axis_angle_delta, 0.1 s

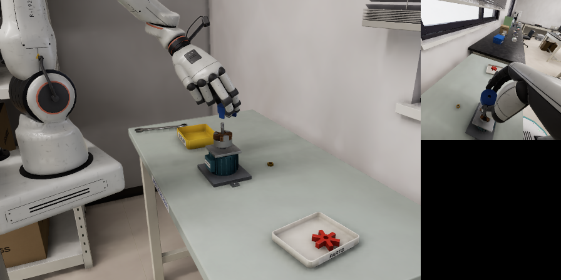R 498 -132 1017, 40 -13 -91, -27 -96 2, 46, tips 21 32 176, 34 98 178, 8 99 178, -14 60 80, -31 60 72. Camera -153 -892 1314, 57 73 -37, 78 -62 -4

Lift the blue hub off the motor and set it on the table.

position: 1.1 -3.9 -0.2; rotation: -0.01 0.01 -1.00 2.5; gripper: 3.1; thumb: 0.3 3.2 -0.9; index: -0.2 -1.6 -0.4; middle: 0.0 -1.6 -0.5; ring: 0.0 0.0 0.0; little: 0.1 0.0 0.0
